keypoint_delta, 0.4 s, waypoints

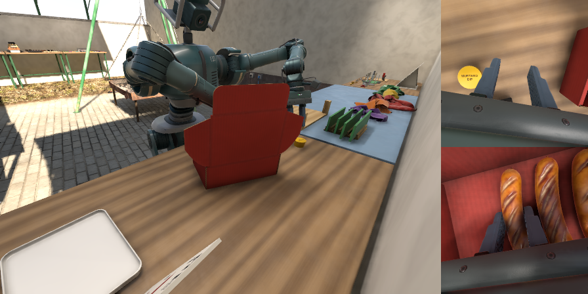R 76 379 605, 18 87 -47, -94 0 -35, 28. L 301 270 723, 13 93 -34, -94 0 -35, 40. Base. Camera 398, 2 46 89, 100 -3 0

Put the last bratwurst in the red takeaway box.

R500448500508500503488499495 L572538533462516545479517610
